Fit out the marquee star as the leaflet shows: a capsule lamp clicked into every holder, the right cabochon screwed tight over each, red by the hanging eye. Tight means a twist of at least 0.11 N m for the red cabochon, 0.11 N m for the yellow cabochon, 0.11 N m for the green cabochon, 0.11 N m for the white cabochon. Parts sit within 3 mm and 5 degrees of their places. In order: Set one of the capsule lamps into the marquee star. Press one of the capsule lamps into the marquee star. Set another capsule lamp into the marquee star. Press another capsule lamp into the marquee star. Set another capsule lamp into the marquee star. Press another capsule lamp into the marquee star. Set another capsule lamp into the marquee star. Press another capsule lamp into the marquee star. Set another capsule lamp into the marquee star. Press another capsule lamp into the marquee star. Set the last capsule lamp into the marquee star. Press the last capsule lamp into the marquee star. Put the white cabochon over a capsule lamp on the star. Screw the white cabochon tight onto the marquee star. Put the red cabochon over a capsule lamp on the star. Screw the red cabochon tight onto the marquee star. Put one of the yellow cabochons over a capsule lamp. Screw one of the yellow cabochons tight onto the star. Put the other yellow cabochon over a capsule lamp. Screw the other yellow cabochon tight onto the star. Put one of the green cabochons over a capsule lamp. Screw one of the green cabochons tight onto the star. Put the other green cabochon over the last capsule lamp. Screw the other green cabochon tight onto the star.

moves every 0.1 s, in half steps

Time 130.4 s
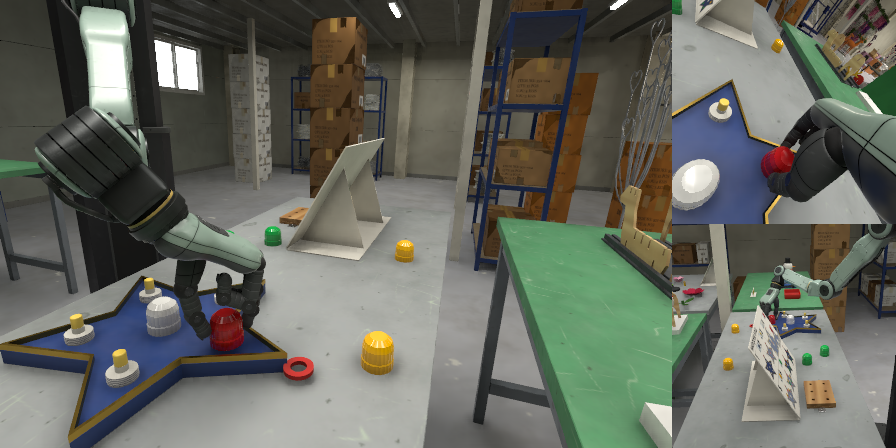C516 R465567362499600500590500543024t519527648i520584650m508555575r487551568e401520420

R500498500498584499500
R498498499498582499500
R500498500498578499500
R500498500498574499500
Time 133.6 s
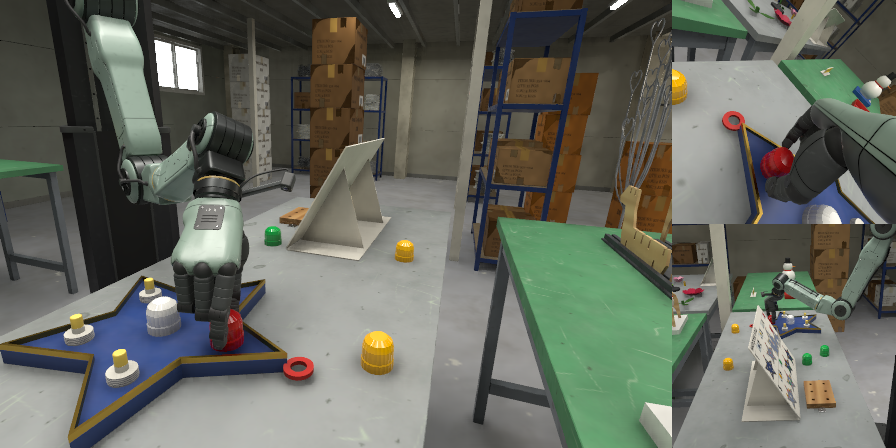C516 R465567361499600500512500401033t519521649i520592650m508553586r487549577e400536449

R498500499501434498500
R500500500501434498500m500500502r500499501
R500500500501434498500
R500500500501434498500
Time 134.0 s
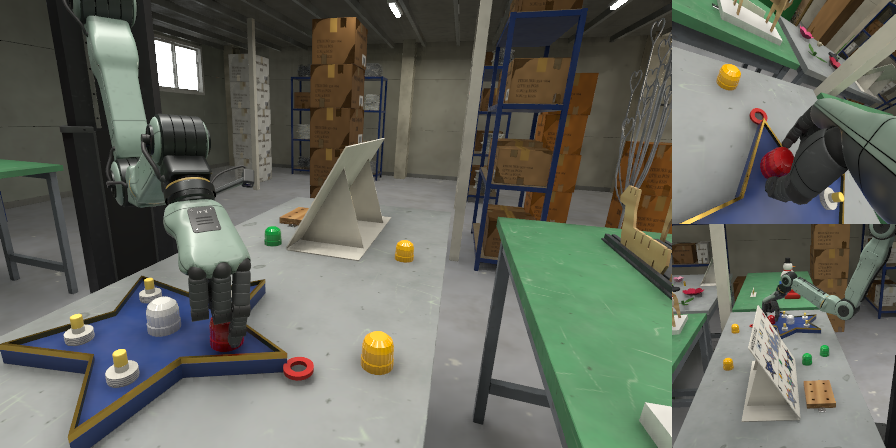C516 R465567361499600500559501419033t519521649i520592650m508553589r487548579e394536448

R500500500501434498500
R500500500501432498500
R500502500503432499500
R500500500503432499500
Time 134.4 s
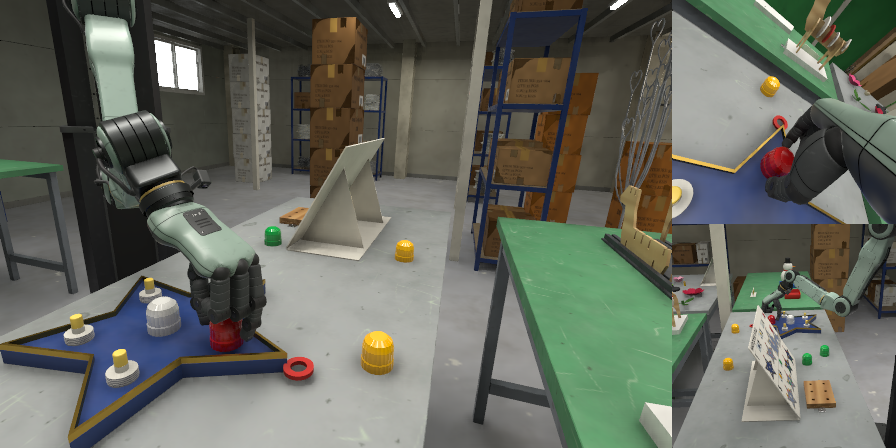C516 R465567361499600499591501459033t519521649i520592650m508553589r487548579e394534441

R500500500503428499500
R500500500503424499500
R500500500503420499500
R498500499503418499500
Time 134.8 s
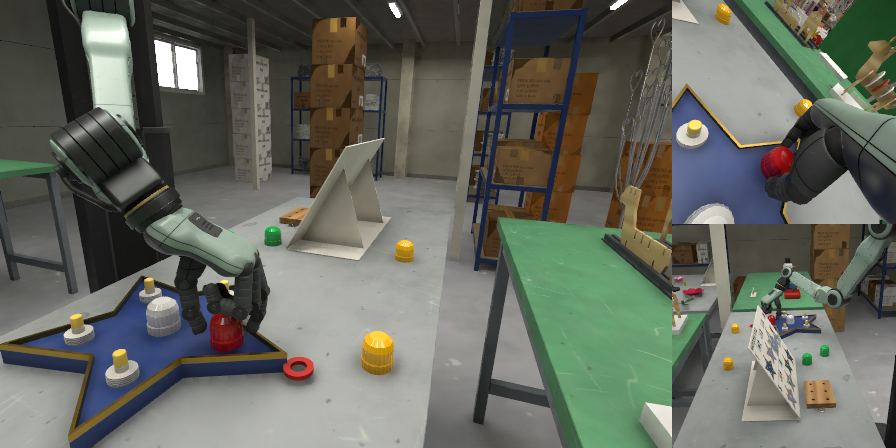C516 R465567362500600499599500516033t519521649i520592650m508553589r487548579e398527427

R500498500502418501500t500503500i500496500
R500498500502422501500t500505500i500494500
R500498500504426502500t500505500
R499496502502444501500t500505500i500494500
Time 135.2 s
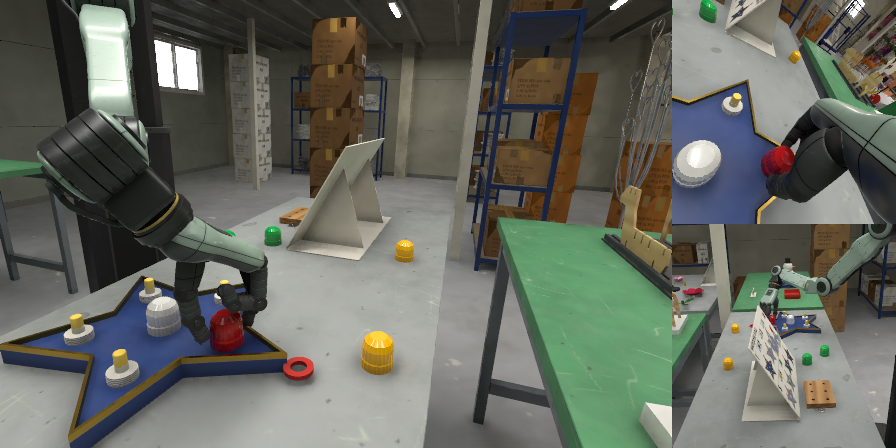C516 R465568361500600500572500570027t520525649i520587650m508553589r487548579e406513412

R499496502502466501500t500504500i500494500
R499498502502486501500t500504500i501493500
R500498500t500502499i500496499
R500500500500500500500t500507499i501492498m500500498r500500498
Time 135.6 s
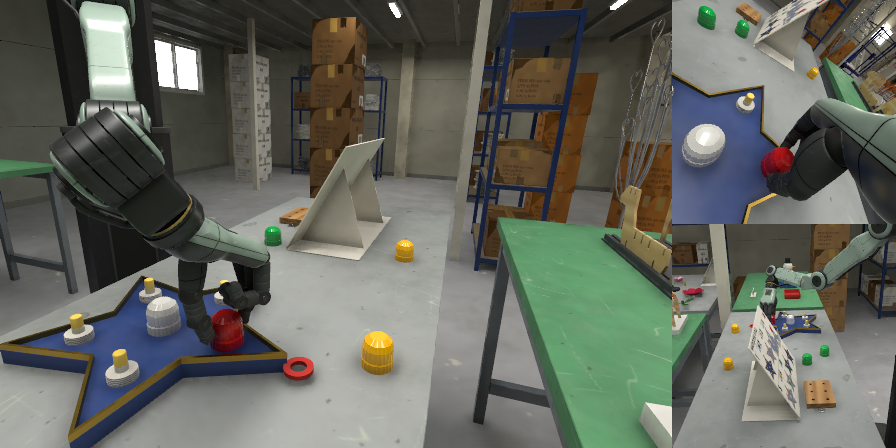C516 R465567362500600500560500580023t520526649i520585651m508553589r487548579e409508409

Rt500511498i501488497m500500496r500500496
hold
Rt501513497i502487497m500500496r500500496
R500498500500504500500m500500496r500500497
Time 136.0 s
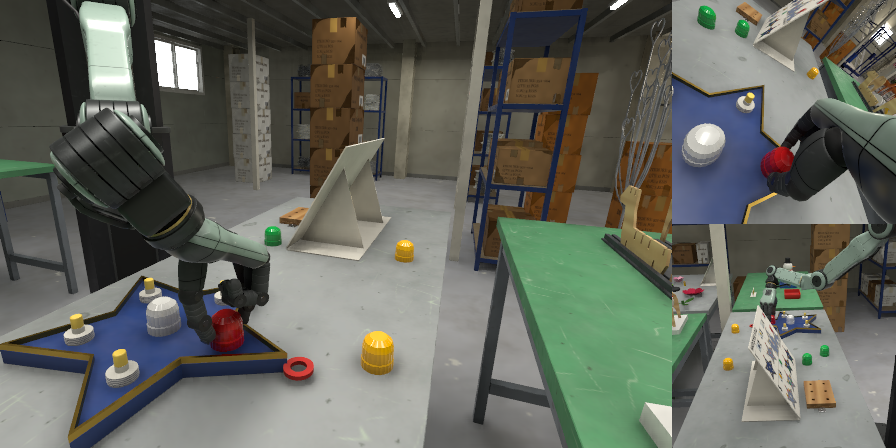C516 R465567362500600500560500580022t520527649i520584650m508553584r487548575e409508409

R500500500500528500500m500500496r500500497
R500500500500556500500t500512498m500500496r500501497
R498498499500570500500
R498500499500578500500m500500496r500501497
